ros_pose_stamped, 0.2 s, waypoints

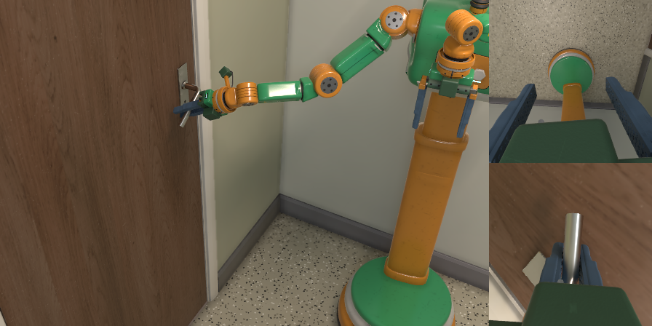R 270 -684 972, -7 -87 -49, 52 -45 73, 16. L 381 -21 1164, 0 -1 -100, 0 -100 1, 80. Camera 1499 -41 1897, -73 -27 -63, -35 94 0
right_pose: {position: {x: 0.2696, y: -0.6838, z: 0.9718}, orientation: {x: 0.835, y: 0.216, z: -0.166, w: 0.478}}
right_gripper: {position: 0.0157}
left_pose: {position: {x: 0.3813, y: -0.0210, z: 1.1636}, orientation: {x: 1.000, y: 0.000, z: -0.002, w: 0.003}}
left_gripper: {position: 0.0800}

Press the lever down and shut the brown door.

right_pose: {position: {x: 0.2712, y: -0.6912, z: 0.9773}, orientation: {x: 0.838, y: 0.180, z: -0.102, w: 0.505}}
right_gripper: {position: 0.0000}
left_pose: {position: {x: 0.3797, y: -0.0253, z: 1.1640}, orientation: {x: 1.000, y: 0.001, z: -0.001, w: 0.001}}
